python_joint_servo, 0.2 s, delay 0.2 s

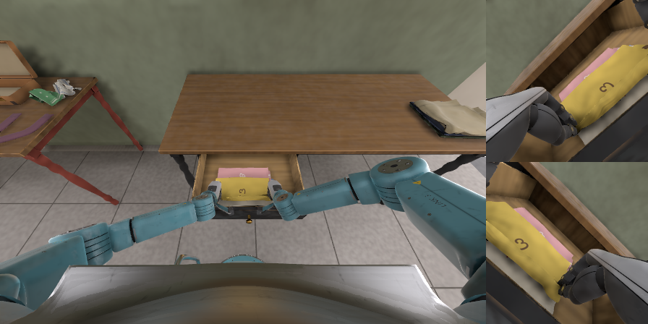R joints 63 24 -124 90 1 -61 120, 424 -126 707, 7 0 -100, 100 0 7, 0, tips 14 43 123, 22 50 125, 5 43 122. L joints 29 27 -74 89 -11 -60 82, 421 111 707, 7 0 -100, -100 -1 -7, 0, tips 14 -37 124, 21 -48 125, 5 -46 123. Torso joints 354. Base. Head 0 55. Camera 124 0 1399, 57 0 -82, 0 -100 0
right.servo_j([1.103, 0.421, -2.160, 1.574, 0.024, -1.062, 2.088])
right.gripper.move(0.000)
right.move_thumb(0.014, 0.043, 0.123)
right.move_index(0.022, 0.050, 0.125)
right.move_middle(0.005, 0.043, 0.122)
left.servo_j([0.506, 0.464, -1.294, 1.562, -0.198, -1.051, 1.426])
left.gripper.move(0.000)
left.move_thumb(0.014, -0.037, 0.124)
left.move_index(0.021, -0.048, 0.125)
left.move_middle(0.005, -0.046, 0.123)
torso.move(0.354)
base.move(0.000, 0.000, 0.000)
head.move(-0.001, 0.960)

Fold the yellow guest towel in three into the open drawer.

right.servo_j([1.090, 0.401, -2.179, 1.536, 0.013, -1.048, 2.116])
right.move_thumb(0.020, 0.076, 0.104)
right.move_index(0.018, 0.025, 0.112)
right.move_middle(0.005, 0.036, 0.118)
left.servo_j([0.496, 0.451, -1.296, 1.523, -0.215, -1.027, 1.439])
left.move_thumb(0.021, -0.073, 0.105)
left.move_index(0.017, -0.022, 0.110)
left.move_middle(0.005, -0.037, 0.118)
